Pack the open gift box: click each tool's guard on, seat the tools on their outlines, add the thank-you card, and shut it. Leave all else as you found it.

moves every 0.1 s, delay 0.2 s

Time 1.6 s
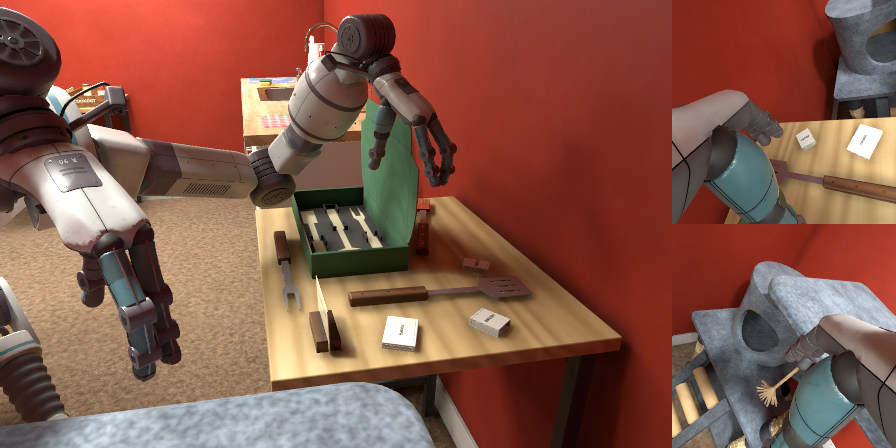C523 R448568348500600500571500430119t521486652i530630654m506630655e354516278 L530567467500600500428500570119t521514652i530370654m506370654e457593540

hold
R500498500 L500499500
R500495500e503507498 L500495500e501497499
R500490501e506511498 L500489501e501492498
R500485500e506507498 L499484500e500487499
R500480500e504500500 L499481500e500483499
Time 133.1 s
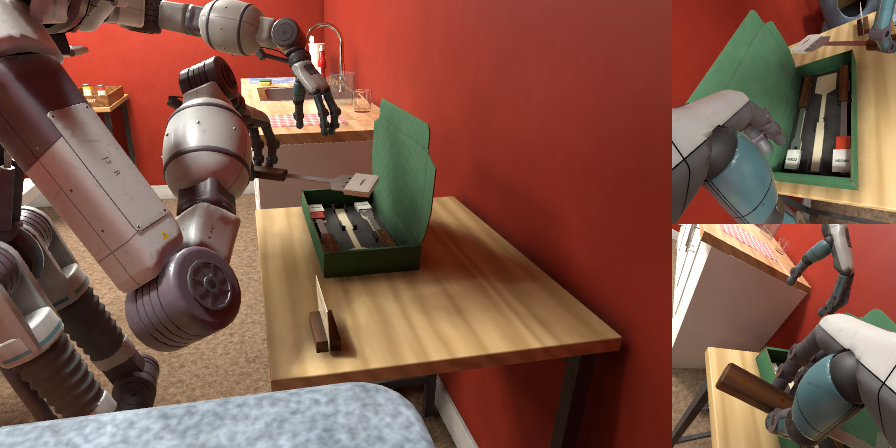C523 R459582524514598512554482582023t523532654i532574655m505577653e444593400 L484573590501600501437500577093t522499653i530385655m505385655e361498636

R545522536502533496500e484507556 L497511525500509501500
R548523535501531496500e491500554 L497510522500509500500
R551523531501529495500e497495550 L498509518500508500500
R552524528500526496500e518483542 L498507514501508501500
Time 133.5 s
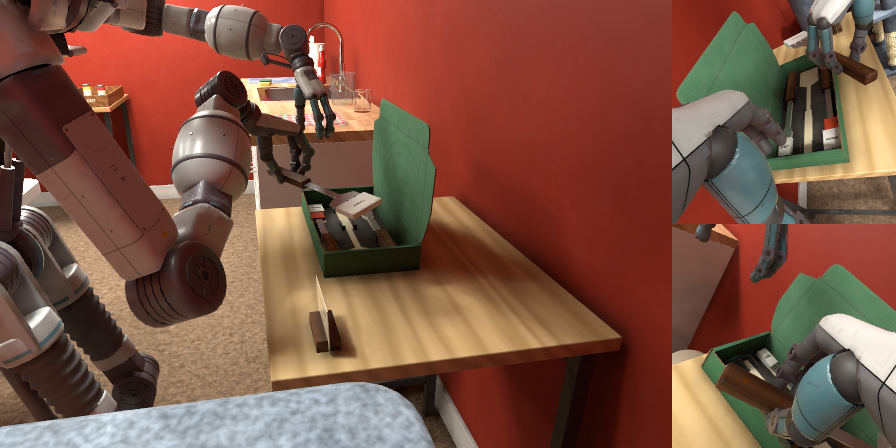C523 R477591539522597506586478546023t523532654i532574655m505577653e437597423 L482577601501600500448500585093t522499653i530385655m505385655e363500636

R555525523500523497500e544469529 L499505510501507501500
R555522518500519497500e555460522 L500502507501505500500
R537515509500512498500e536472512 L500502503500503500500
Re515488505
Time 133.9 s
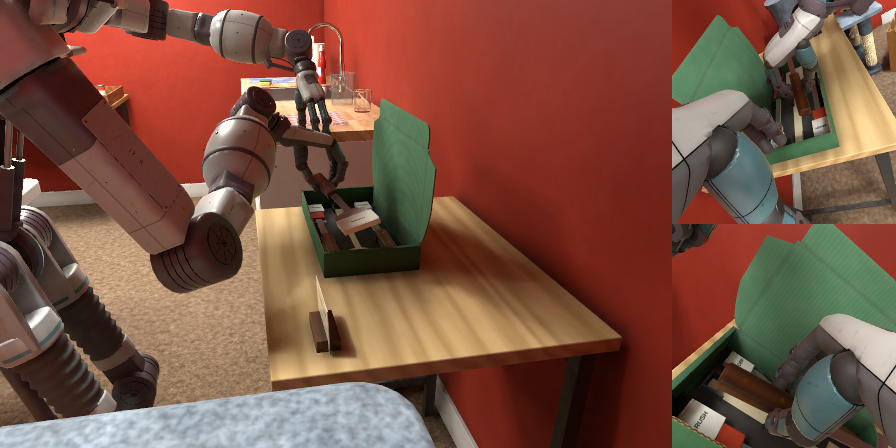C523 R499600549527596498596474513023t523532654i532574655m505577653e450586437 L482580607501600500458500591093t522499653i530385655m505385655e365502636

R500500499
hold
L500499499
hold
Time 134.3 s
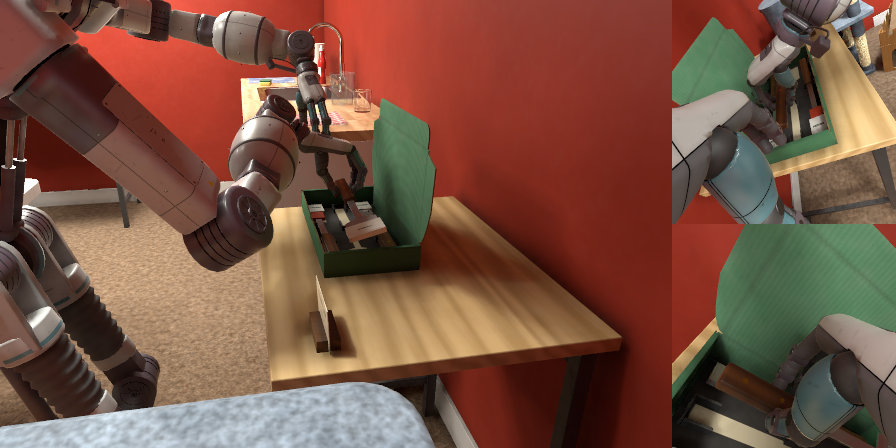C523 R505603550528596496596473506023t523532654i532574655m506577653e454583438 L481580607501600500459500591093t522499653i530385655m505385655e365503636

R501501500 L502501500
R501501500 L501501500
hold
L500500500
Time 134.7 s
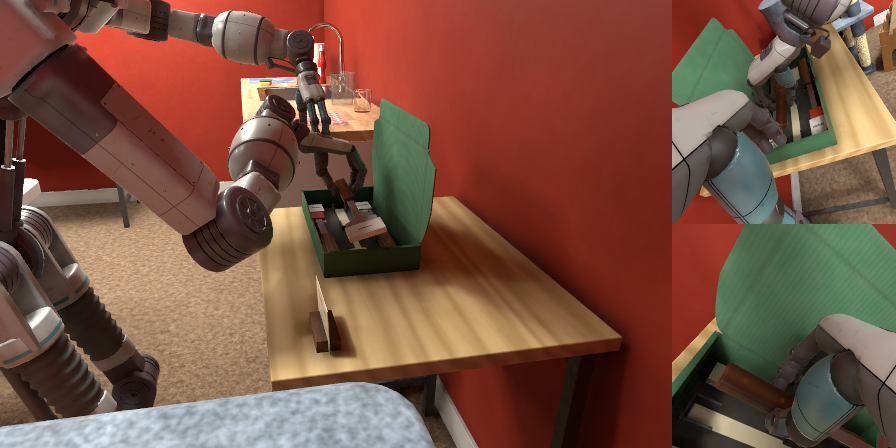C523 R506603550528596496596473506023t523532654i532574655m506577653e454583438 L482581607500600500459500591093t522499653i530385655m505385655e365503636

hold
hold
R501513502493500500500e512489506
R501526504488500500500e522479511
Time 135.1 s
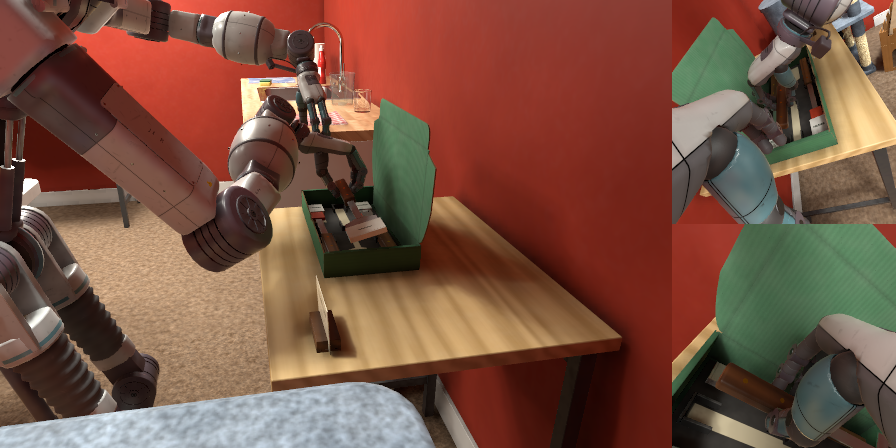C523 R506603550528596496596473506023t523532654i532574655m506577653e454583438 L482581607500600500459500591093t522499653i530385655m505385655e366503636

R502528503489500500500e523478510
R501523502e517484504
R500515500498500501500e511489500
R500510500e508492500
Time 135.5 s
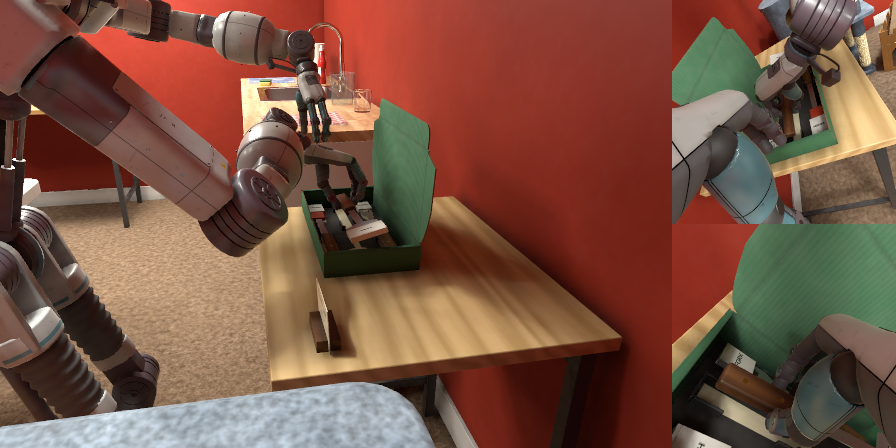C523 R506614551528595484596474510023t523532654i532574655m506577653e462576441 L482581607500600500459500591093t522499653i530385655m505385655e366503636

R499506503e506493502
R498506505e506493503
R498504504502500501500e506494499
R497506500505500501500e505497493
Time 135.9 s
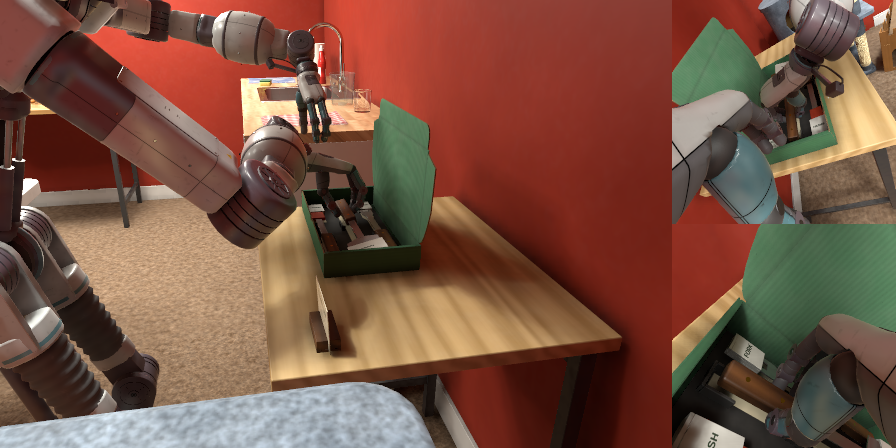C523 R506617551527595484596474510023t523532654i532573654m506577653e465573442 L482581607500600500459500591093t522499653i530385655m505385655e366503636

R498507497506500501500e502502488
R499508496506500503500
R501509497503500507500
R503510498499500510500
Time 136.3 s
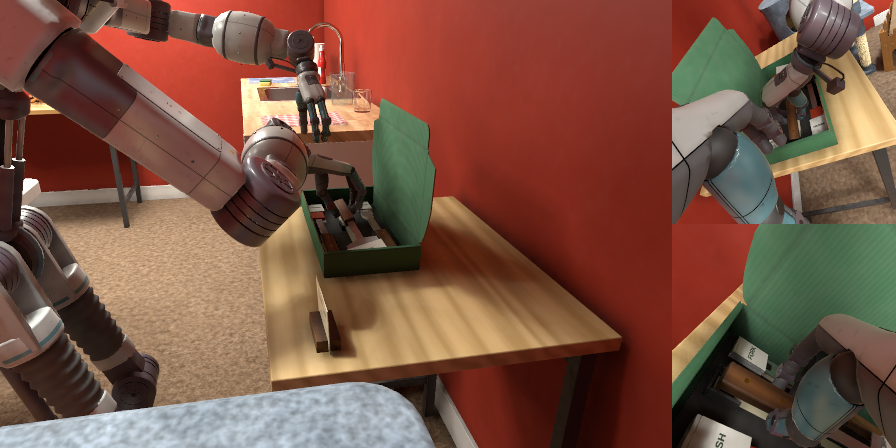C523 R505618552526596492596474508022t522532654i532573654m506577653e466572438 L482581607501600500459500591093t522499653i530385655m505385655e366503636

R504511499497500512500t504533489m502492498
R504512499497501513500t503535488i497481493m501493498e506494503
R503513498e510491501
R502513498e508492499
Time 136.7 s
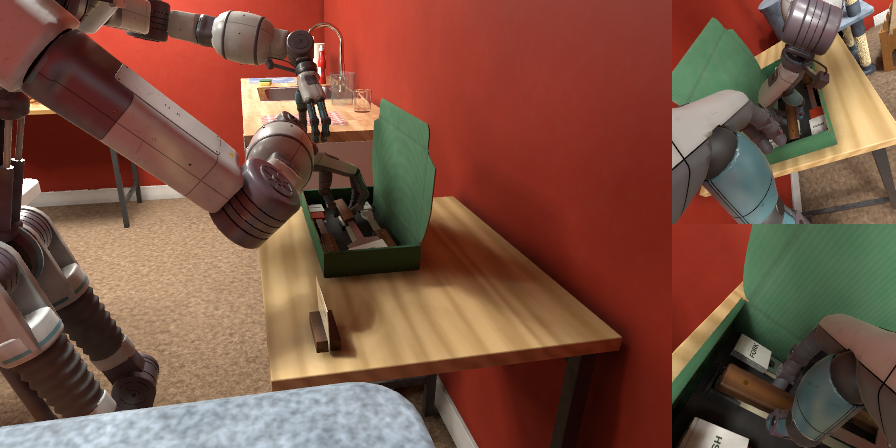C523 R506618552512599491599488508023t522532654i532573654m507577653e467571439 L482581607500600500459500591093t522499653i530385655m505385655e366503636

R501513497499500502500e503497498
hold
hold
hold
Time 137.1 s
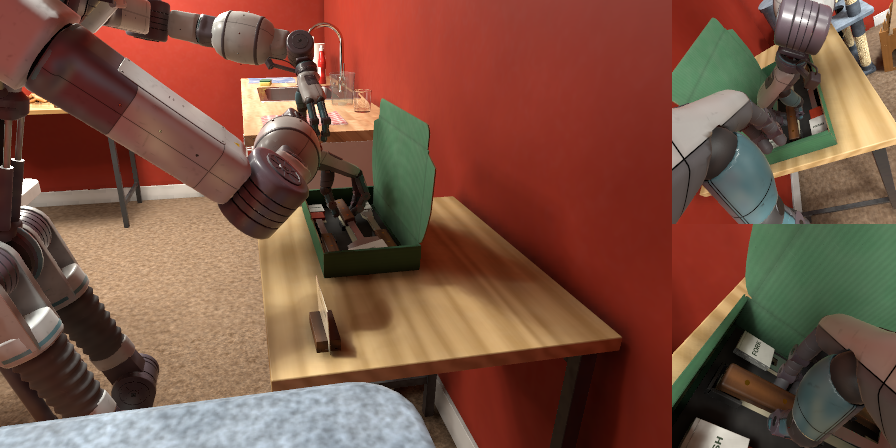C523 R506619552510599491599491508023t521533654i531574654m506577653e470568439 L482581607501600500459500591093t522499653i530385655m505385655e366503636

R500507497499500497500
R499501496500500493500
R498496496501500490500
R498489496501500490500
R498480498501500492500t504533489i498478491m500490496
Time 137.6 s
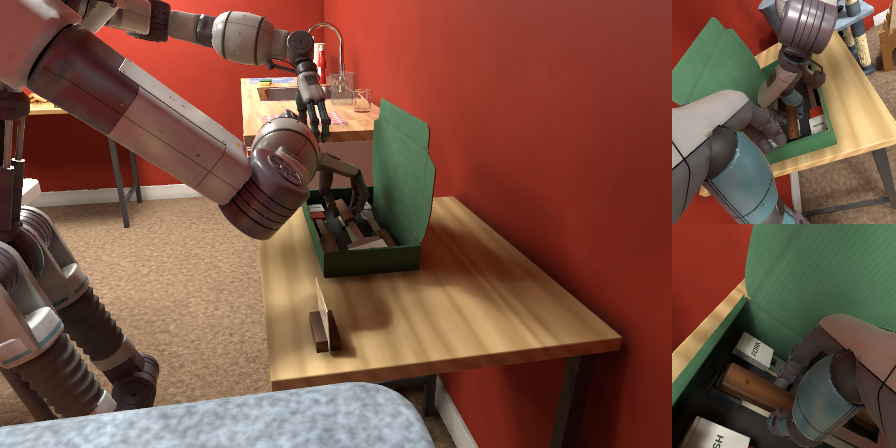C523 R505618551516598492598484508023t521534653i531575655m506578654e470569437 L482581607500600500459500591093t522499653i530385655m505385655e366503636

R498475499e507491500
R499474500e508490502
R500475500e507491502
R500484501e504495502
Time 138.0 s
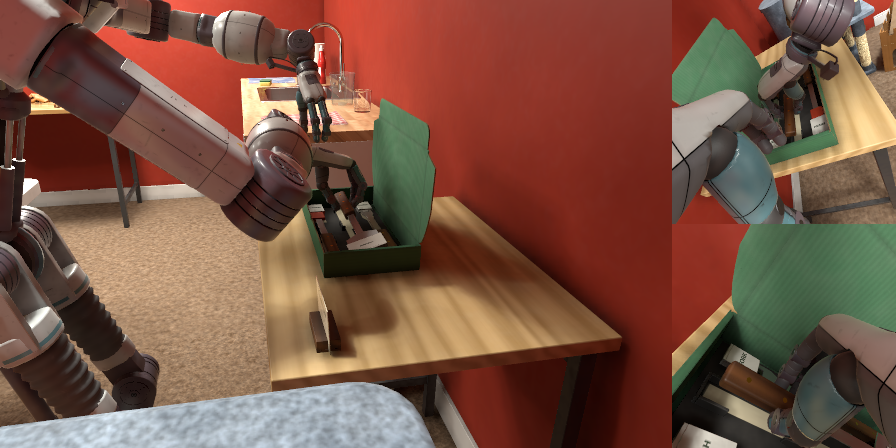C523 R505610551525596493597475508023t521534653i529575655m506577654e472566437 L482580607501600500459500591093t522499653i530385655m505385655e365503636

Re502497501
hold
R499500500500500499500
hold
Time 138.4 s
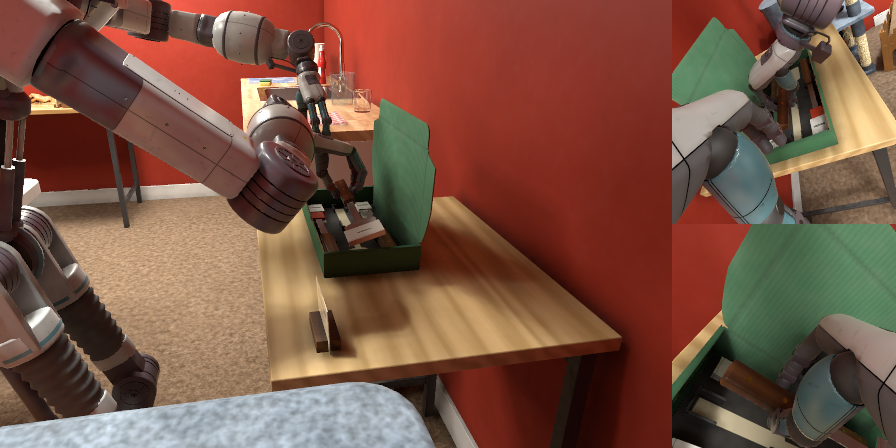C523 R505605551525597493597476508023t521534653i529576655m506577654e473565437 L482581607501600500459500591093t522499653i530385655m505385655e366503636

hold
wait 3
R499500500t503533489i500477491m500491496
hold
R499500500
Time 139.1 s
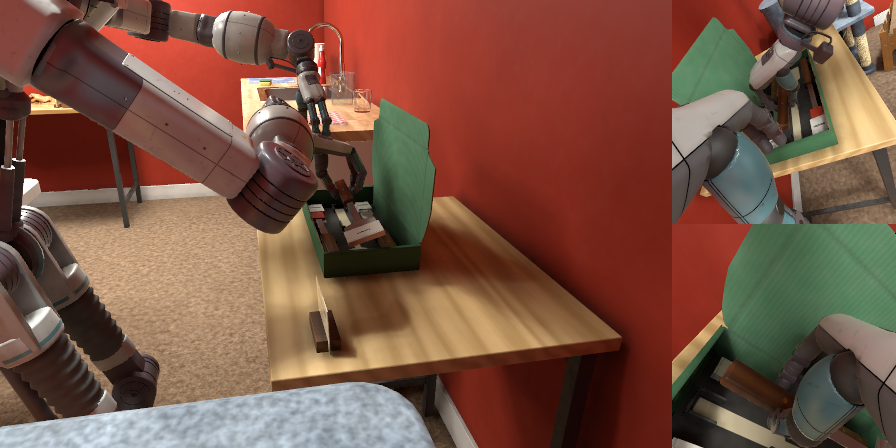C523 R505605551526596493596475508022t521534653i529575655m506577654e473565437 L482580607501600500459500591093t522499653i530385655m505385655e366503636

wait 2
R500512504493500502500
R500523507486499503500
R500526507488499502500
R500520504494499501500e496500510
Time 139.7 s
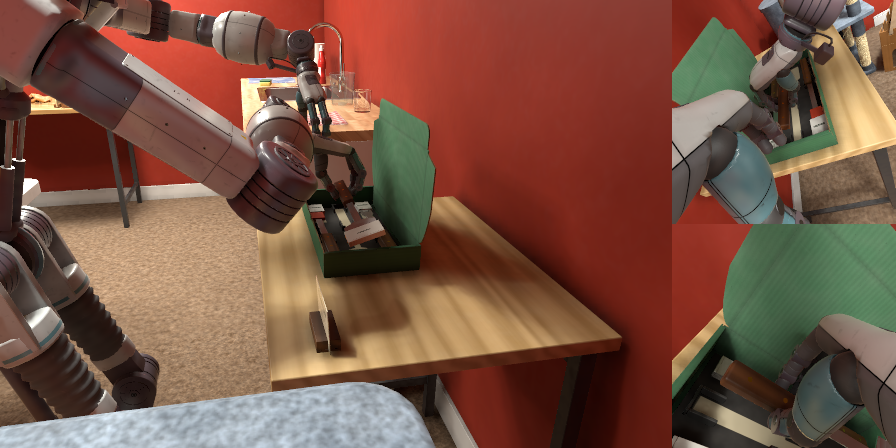C523 R505608551524596488597477509022t521534653i529575655m505577654e472565442 L482580607501600500459500591093t522499653i530385655m505385655e366503636

R500515501e497501503
R500510500499500500500e498501502
R499508502t502532489e497502503
R498506505500500500500e497502503
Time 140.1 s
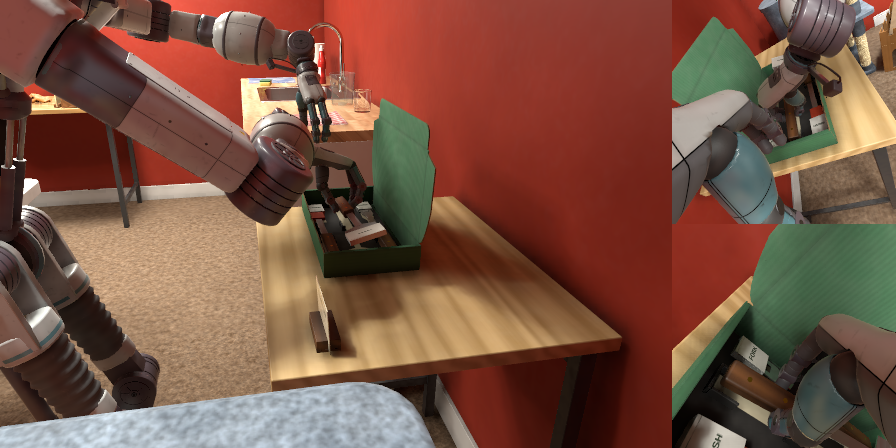C523 R505616553523595480597480512022t521534653i529575655m505577654e470565445 L482580607501600500459500591093t522499653i530385655m505385655e366503636

R498504504503500500500e498503498
R497505500505500501500
R497506497506500501500
R499504497506500502500
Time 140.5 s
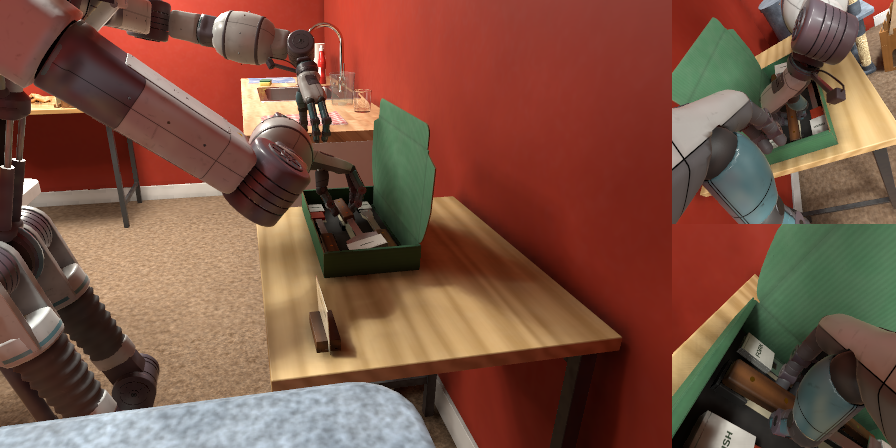C523 R504618554522596482597479511022t520534653i529575655m505577654e469567444 L482581607501600500459500591093t522499653i530385655m505385655e366503636

R500503498503500506500
R502504499500500509500e507493498
R504504500498500511500e514483502
R504504500497500511500e516480504
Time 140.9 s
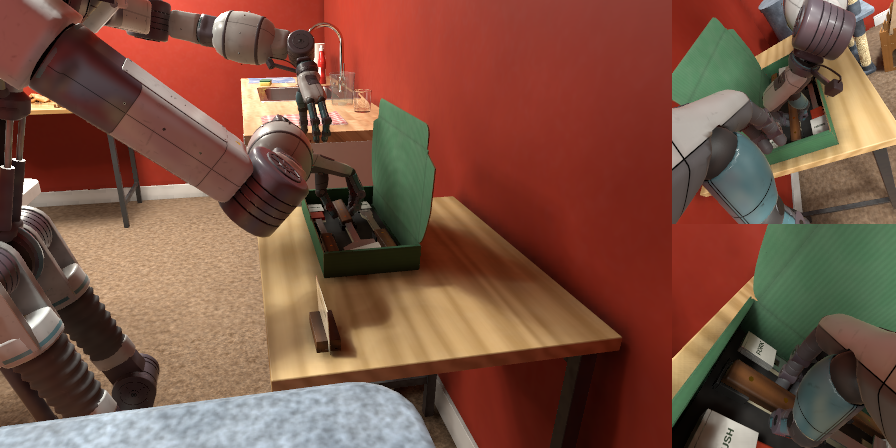C523 R504620553517598488598484510022t520535653i529576655m505578654e470567441 L482580607501600500459500591093t522499653i530385655m505385655e366503636

R503505500498500508500e512485503
R502505499e508490501
R500505499e504495500
hold
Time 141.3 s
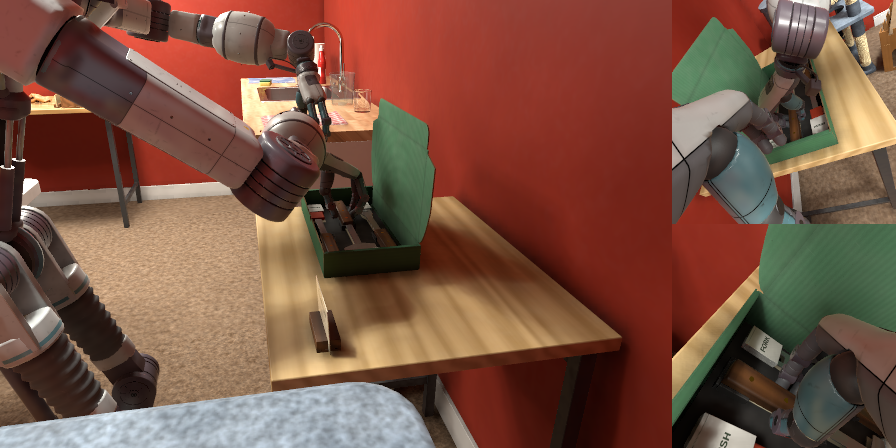C523 R505620554504599487599497510022t520534653i529576655m505578654e475561442 L482581607500600500459500591093t522499653i530385655m505385655e366503636

hold
hold
R501504499t502524493i500483494m501492497
R500501499499500500500t501508498i500494498m500497499
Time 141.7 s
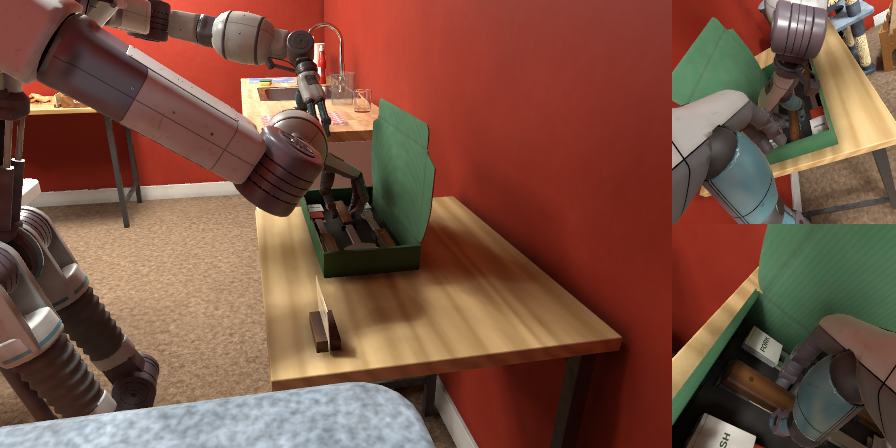C523 R505620554505599487599496510022t520534653i529576655m505578654e476560442 L482581607500600500459500591093t522499653i530385655m505385655e366503636

R500498499500500497500t500499500i500501500m500501500
R499493499501500493500
R499487499501500491500i500501500m500501500
R497482499501500491500t500500499m500501500
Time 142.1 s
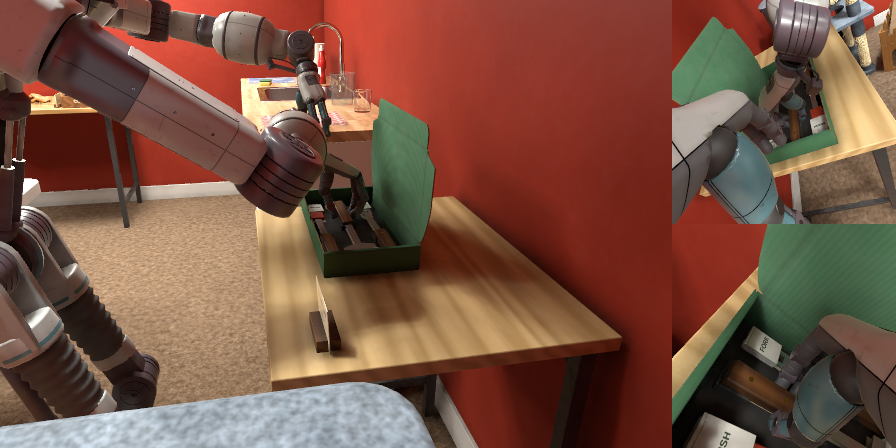C523 R505620553509599487599492510026t520532653i529577655m505580654e476560442 L482581607500600500459500591093t522499653i530385655m505385655e366503636

R496476499501500492500t500498500i500503500m500503500e506491500
R494470499501499494500t500494500i500508500m500507500e508488500
R493463498t501495500i500510499m500507500e509487500
R491463497t501498500i501507499m500504500e508488501
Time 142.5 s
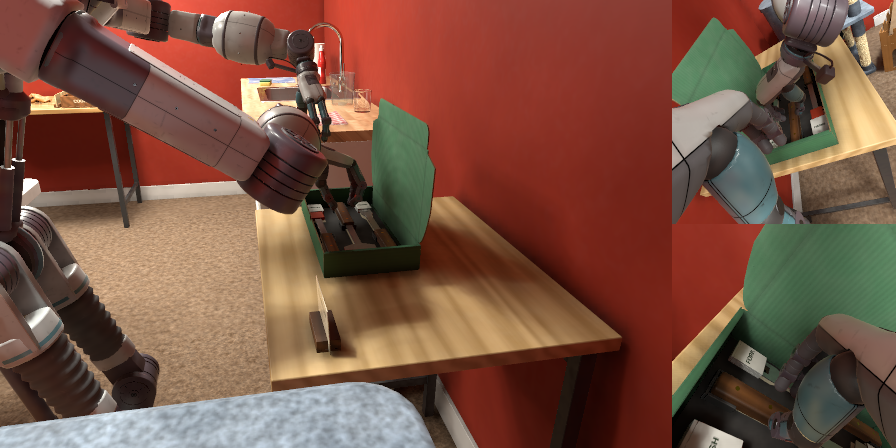C523 R504609553521597489597480510031t519530653i529581655m505583654e478557441 L482580607501600500459500591093t522499653i530385655m505385655e366503636

R494476498t501500500
R498491500t501501500i501500500
hold
hold
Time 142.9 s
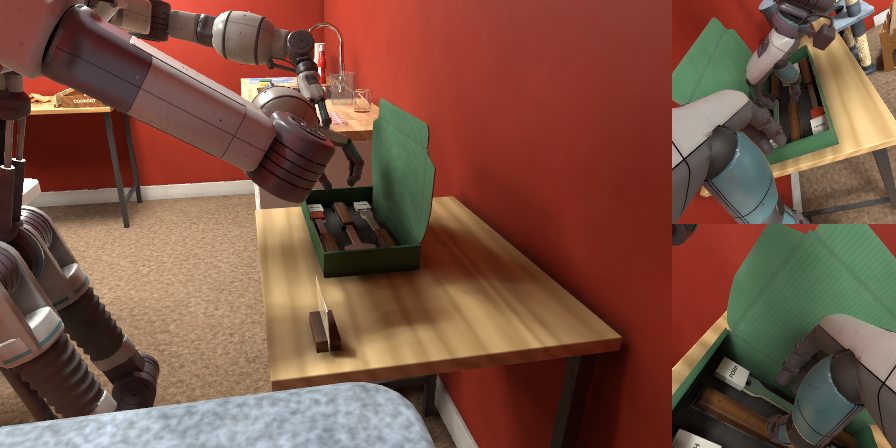C523 R501599552521597490597480510039t520528653i530588654m505587654e480554441 L482580607501600500459500591093t522499653i530385655m505385655e366503636

hold
hold
Rm500501500 L500476499
L500452499
L500431500
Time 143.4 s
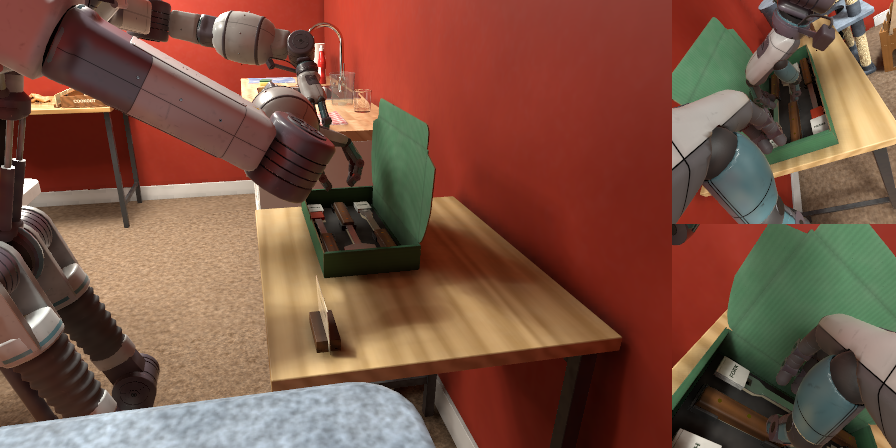C523 R501599552521597489597480510038t521529653i530587654m505587654e480554441 L482580607500600500459500591093t522499653i530385655m505385655e365502636

L500428500
L500428500e501487501
L500435500
L501449500
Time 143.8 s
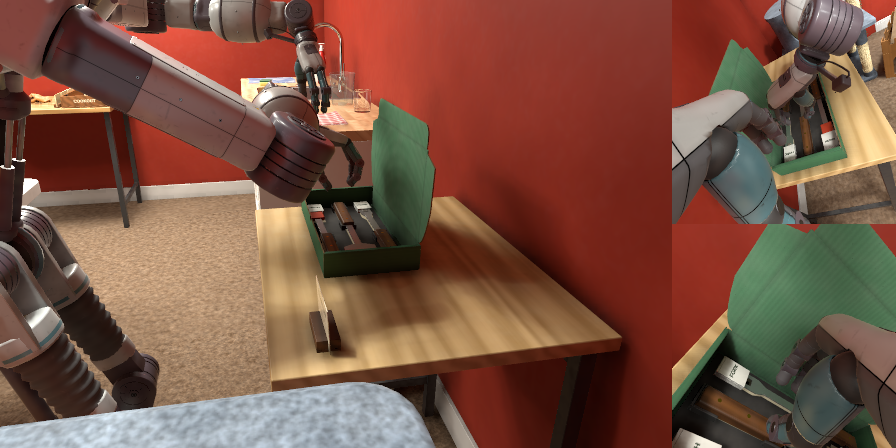C523 R501599552521597489597480510039t521529653i530587654m505588654e480554441 L482552607501600501459500591093t522499653i530385655m505385655e363496636

L501464500
L500484500
R500500500 L500495500
L500500500
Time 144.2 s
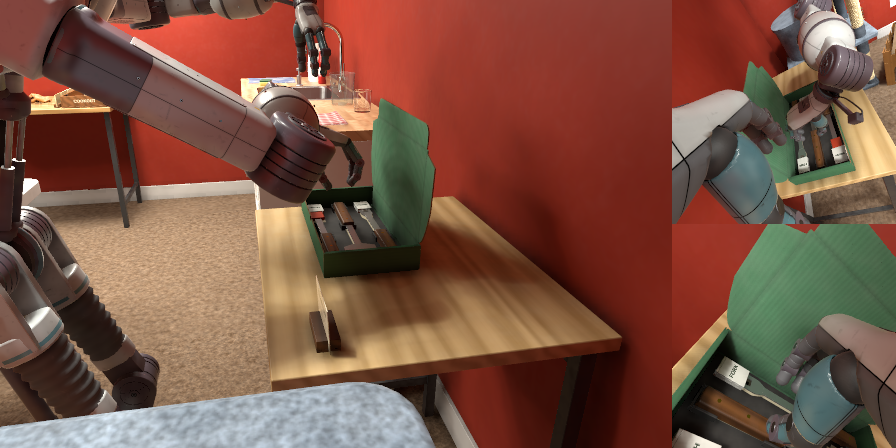C523 R501599552521597489597480510039t521529653i530587654m505588654e480554441 L482533607501600501459500591093t522499653i530385655m505385655e365495636

hold
hold
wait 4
L499500500 B499502500
B495507500
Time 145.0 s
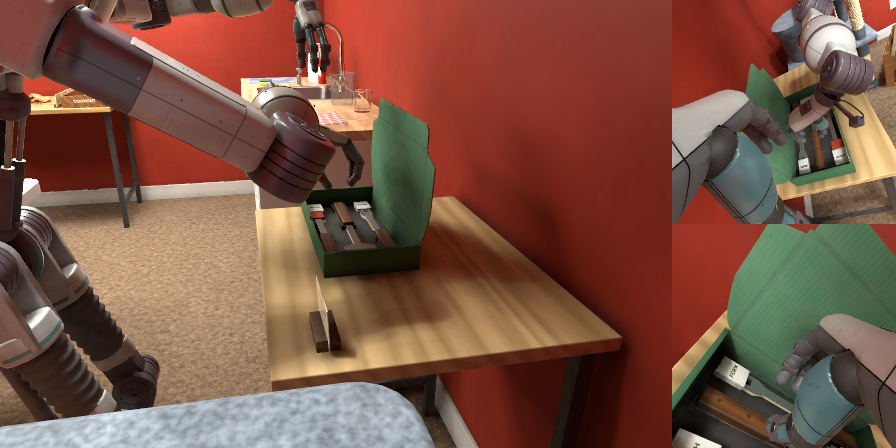C523 R501599552521597489597480510039t521529653i530587654m505588654e480554441 L482533607500600500459500591093t522499653i530385655m505385655e365495636

L499500501 B489514500
B484522501
B479528501
B476532502
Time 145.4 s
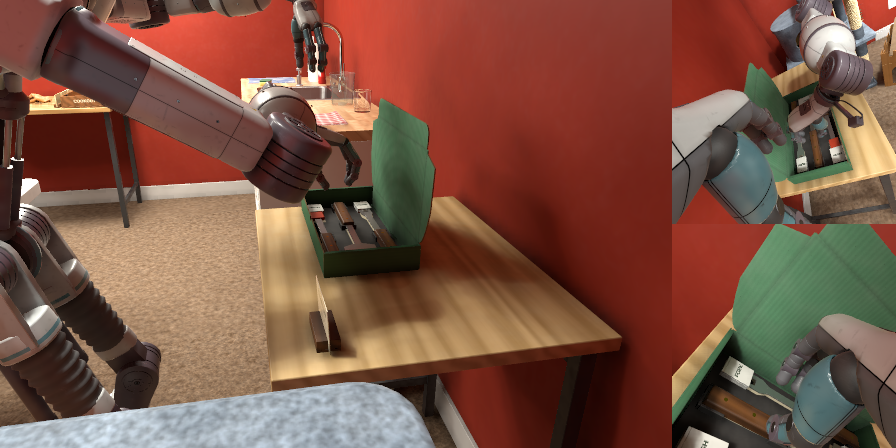C523 R498599556521597490597480510039t521529653i530587654m505588654e476554445 L478533610500600501459499591093t522499653i530385655m505385655e360495641

B475534501
B475534501
B476532501
B479529501
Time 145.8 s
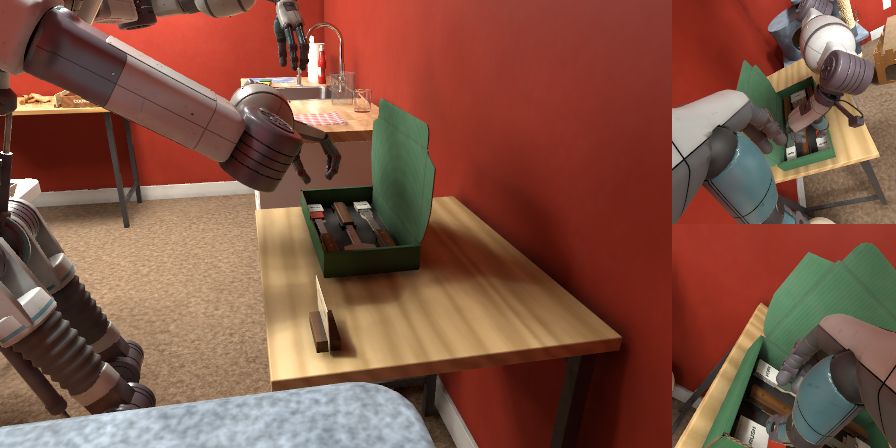C523 R484599569521597489597480511039t521529653i530587654m505588654e464554458 L465533624501600500459500591093t522499653i530385655m505385655e347495653

B483524501
B487517501
B493509500
hold
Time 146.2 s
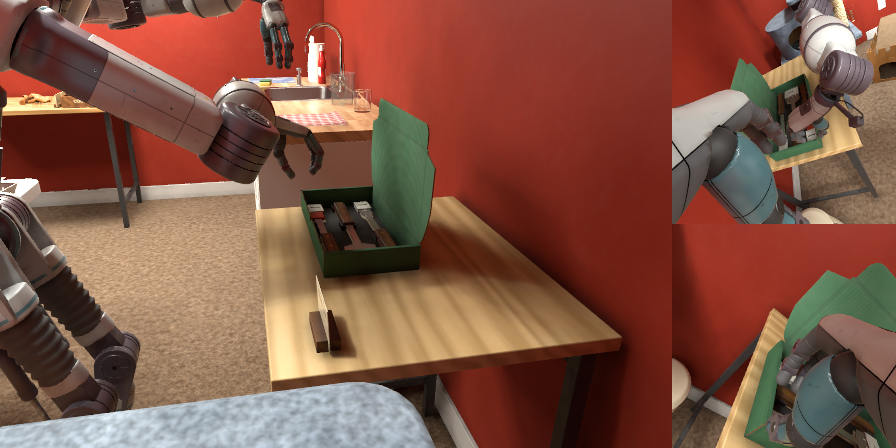C523 R474599579522597489597480511039t521529653i530587654m505588654e455554467 L454533634501600500458500591093t522499653i530385655m505385655e338495661

hold
hold
hold
hold
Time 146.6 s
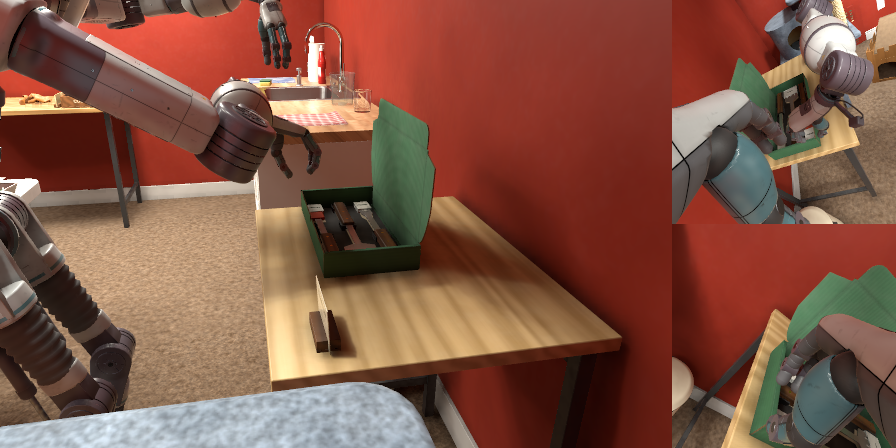C523 R475599578521597489597480511039t521529653i530587654m505588654e454554467 L455533633500600500459500591093t522499653i530385655m505385655e337495662

hold
hold
hold
hold
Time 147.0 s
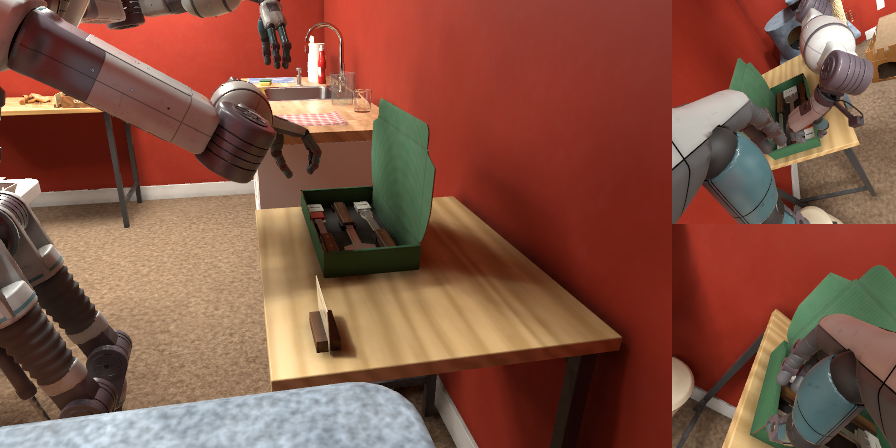C523 R474599579521597489597480511039t521529653i530587654m505588654e454554468 L454533634501600500459500591093t522499653i530385655m505385655e337495662

hold
R500494496t500501500i500499500m500499500
R501489491500500501500t500504500i500496500m500496500
R502486483501500502500i500496500
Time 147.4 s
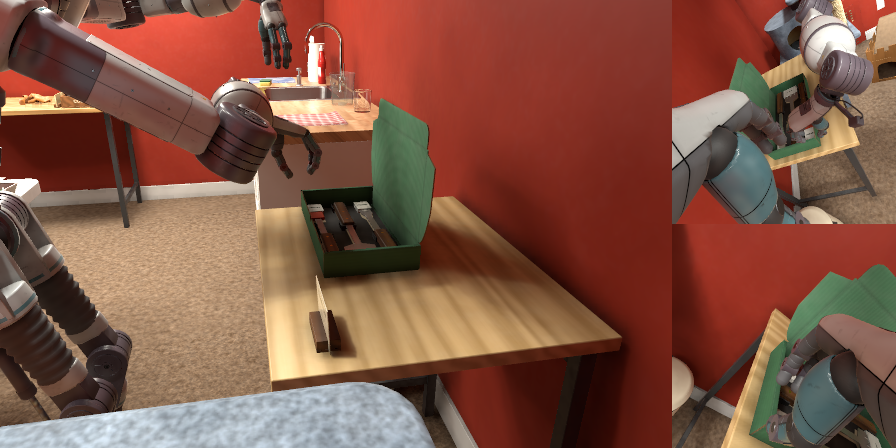C523 R474599578521597489597480511038t521529653i530587654m505588654e454554467 L455533633500600500459500591093t522499653i530385655m505385655e337495662

R503488475501499502500t500504500i500495500m500496500
R505489466t500503500m500496500e510497466
R505489459500500502500t500503500e510496460
R505490453501500502500t500501500i500498500m501500500e509497452
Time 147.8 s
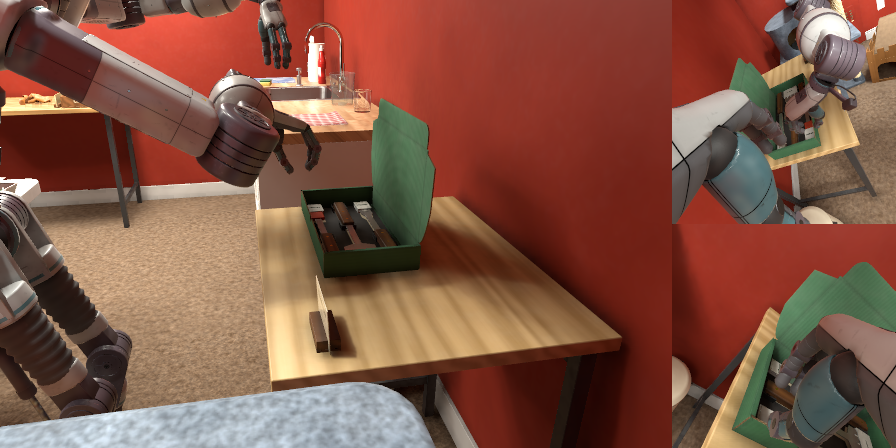C523 R475593569520598491598482512029t521533653i530581654m505583654e457553457 L455533633501600500459500591093t522499653i530385655m505385655e337495662

R506491447501500503500t501510498i500493498m500498499e507497446
R507492441501499503500t500501500i500499500m500499500e504496439
R508492437t500504500i500498500e501494435
R508494433500499503500t501508498i500495499m500496499e497493430
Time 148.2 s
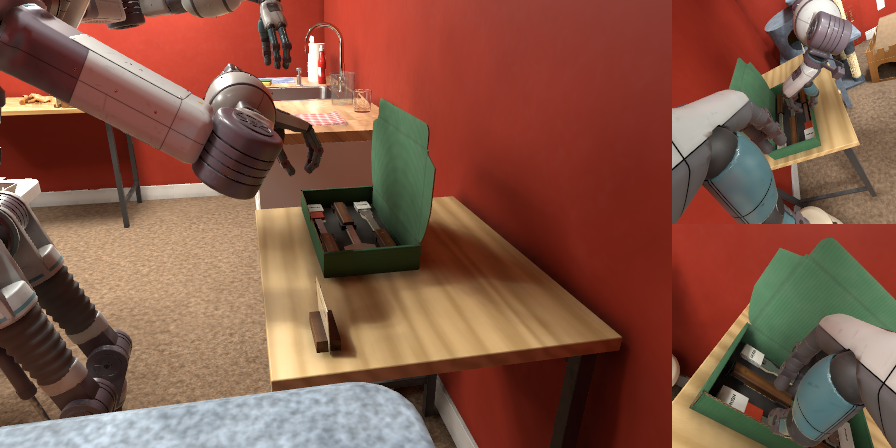C523 R477589548517598493598484512019t522539652i530577653m506580654e460552435 L455533633501600500459500591093t522499653i530385655m505385655e337495662

R508495430500500503500t500498501i500502501m500500501e493491426
R508495427501500503500i500504501m500501501e487487422
R508496426501500503500m500502501e481483419
R509497424501499503500e476479418
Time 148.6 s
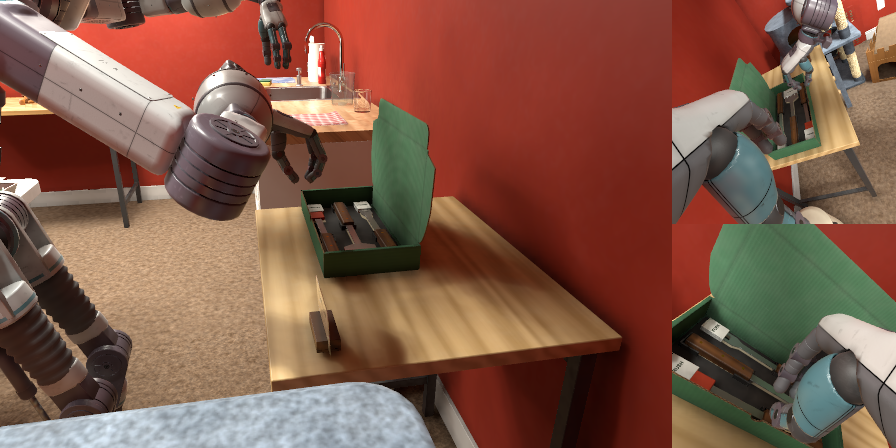C523 R480587519514599494598487513020t522539653i530578655m506580654e457548404 L455533633501600500459500591093t522499653i530385655m505385655e337495662

R509498424500499503500e470476419
R509499424500499503500e463473421
R509498425501500503500e458468425
R508501426501500503500e454466430
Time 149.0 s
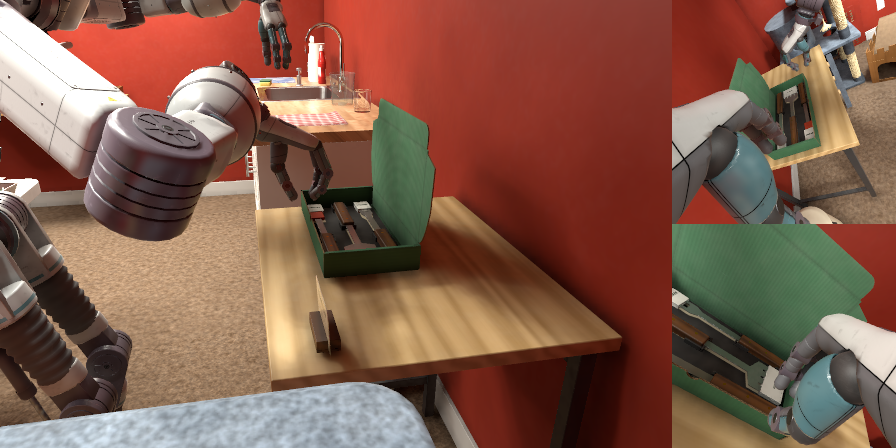C523 R483586488510599496598491515024t522536653i530580655m506580655e444538370 L455533633501600500459500591093t522499653i530385655m505385655e337495662

R507503429501500503500e452464437
R508502432501499503500e451463445
R508504435501499503500e452464452
R507506439e455467461
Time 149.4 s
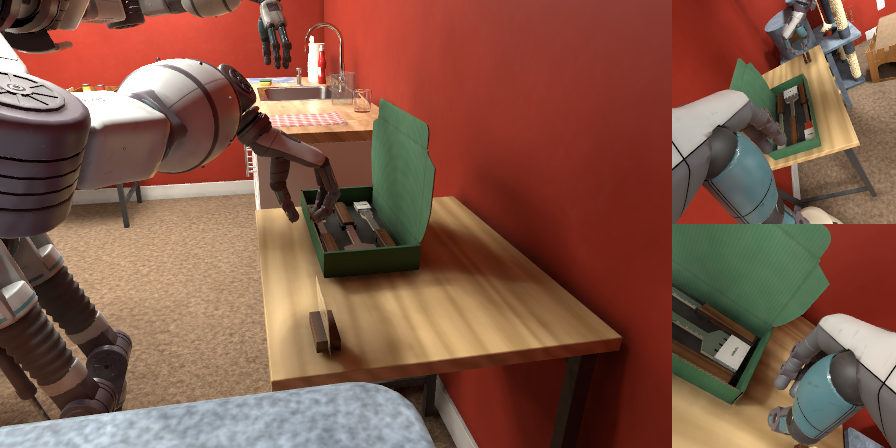C523 R485586458506600497599494515024t522536653i530580655m506580655e424523344 L455533633501600500459500591093t522499653i530385655m505385655e337495662

R506506445501500502500e459469468
R506506451501500502500
R505509456501500503500
R505510463
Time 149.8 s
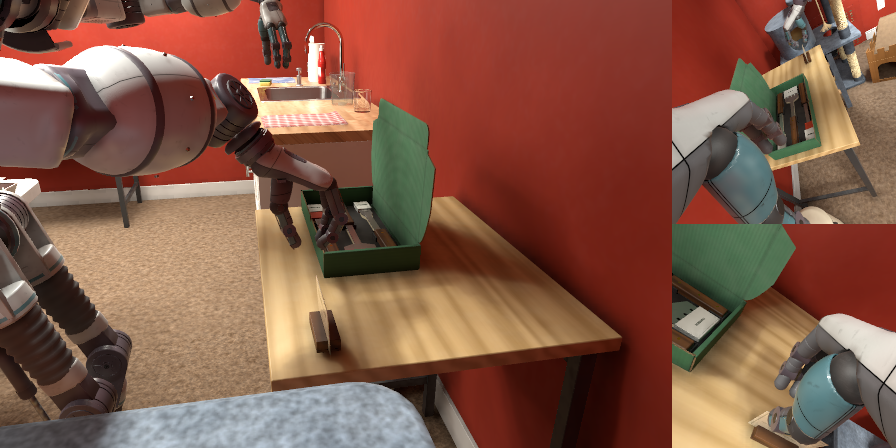C523 R487589435503600498599497516024t522536653i530580655m506580655e407511331 L455533633501600500459500591093t522499653i530385655m505385655e337495662

R504510470501499501500
R502512480501499501500
R502512487
R501508494500500501500
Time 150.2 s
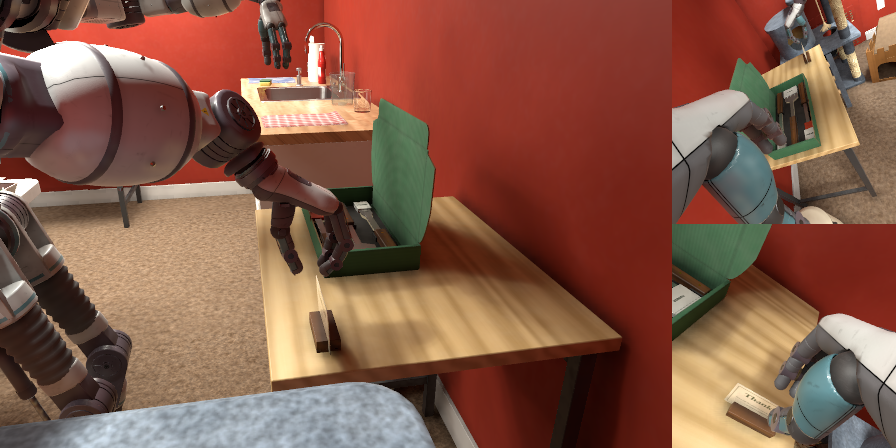C523 R489593422501600500599499517024t522536653i530580655m506580655e398505326 L455533633501600500459500591093t522499653i530385655m505385655e337495662

hold
R500500500
hold
R501502501
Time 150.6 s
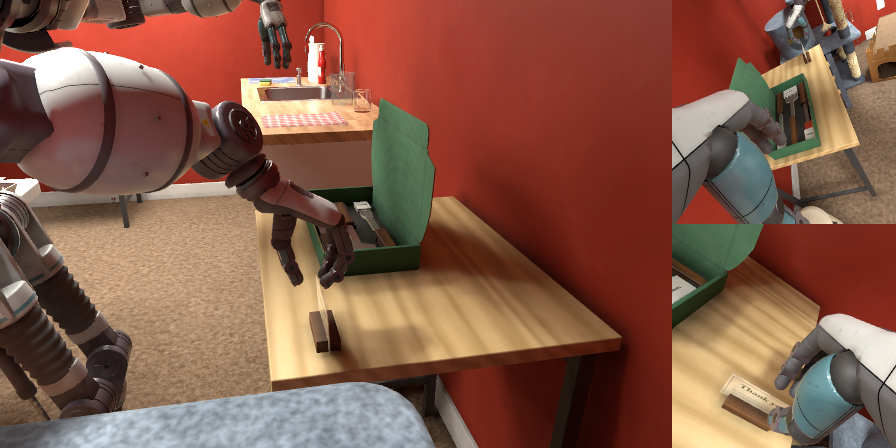C523 R489595420500600500599500517024t522536653i530580655m506580655e398505326 L455533633500600500459500591093t522499653i530385655m505385655e337495662

R505509506
R509518510
R509522510
R506521506
R502519502
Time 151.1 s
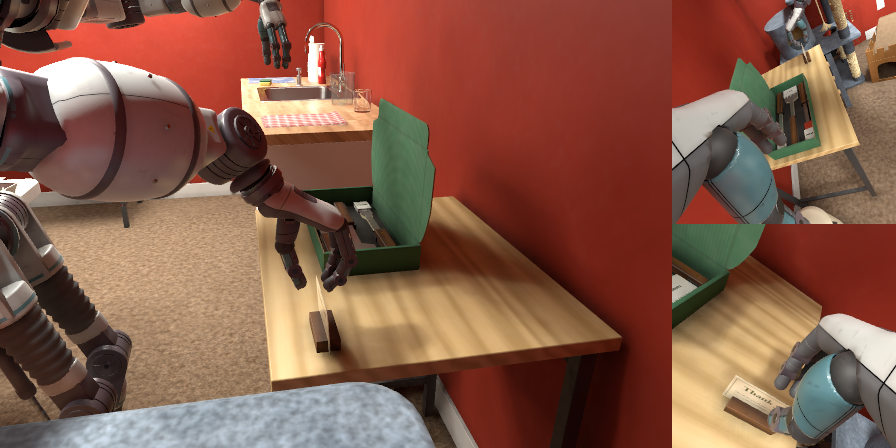C523 R491600423500600500599500517024t522536653i530580655m506580655e402510329 L455533633500600500459500591093t522499653i530385655m505385655e337495662

R500517501
R500510500
hold
R500500500500500500500
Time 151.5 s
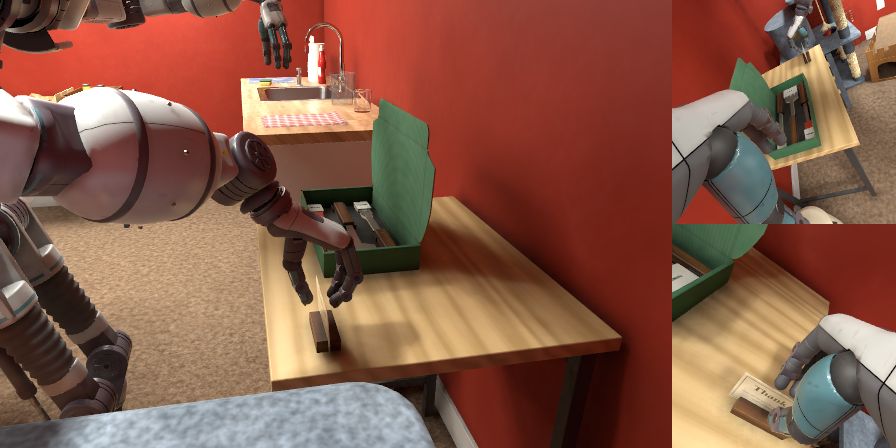C523 R492608424500600500599500517024t522536653i530580655m506580655e404514330 L455533633501600500459500591093t522499653i530385655m505385655e337495662

R500500500
Rt500503500i500497500m500498500
Rt500506500i500494500m500495500
Rt500506500i500494500m500495500
Rt500505500i500494500m500495500
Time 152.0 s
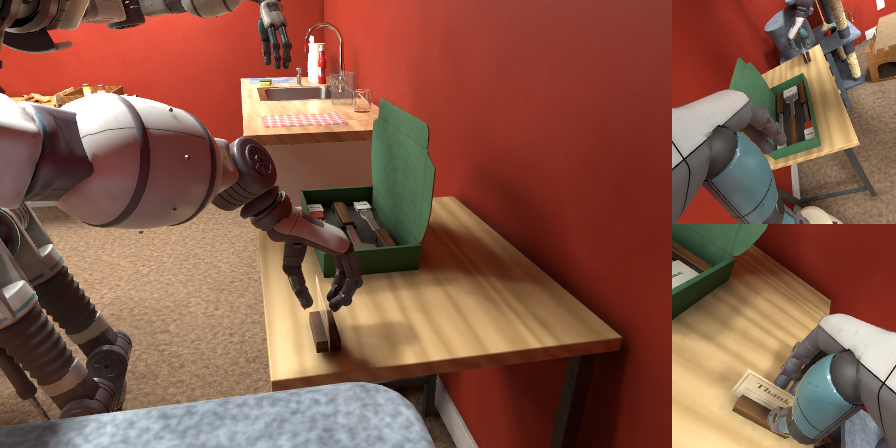C523 R492608424500600500599500517021t522537653i530579655m506579655e404514330 L455533633500600500459500591093t522499653i530385655m505385655e337495662

Rt500505500i500494500m500495500
Rt500505500i500494500m500495500
Rt500505500i500493500m500495500
Rt500505500i500494500m500495500
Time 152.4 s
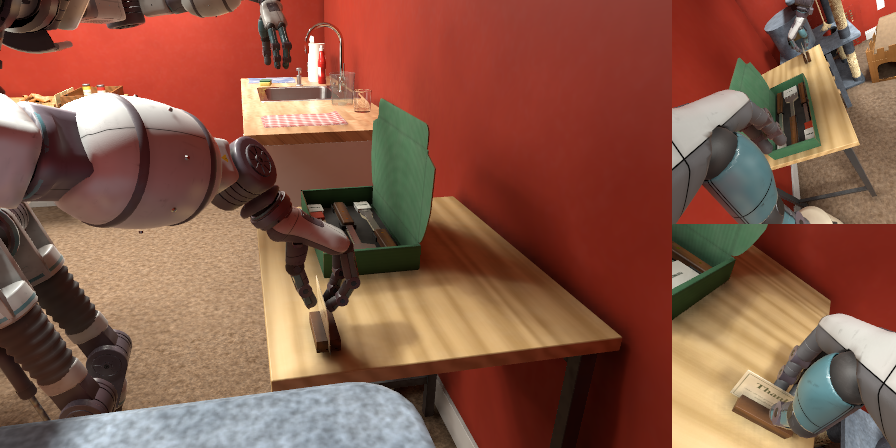C523 R492608424500600500599500517007t522544654i530571655m506573655e404514330 L455533633500600500459500591093t522499653i530385655m505385655e337495662

R500499500t499505500i500496499m500495500
R500495500t500502499i500497498m500500499
R500490500t500505498i499495498m500500499
R500485500t501507497i499494498m500499499
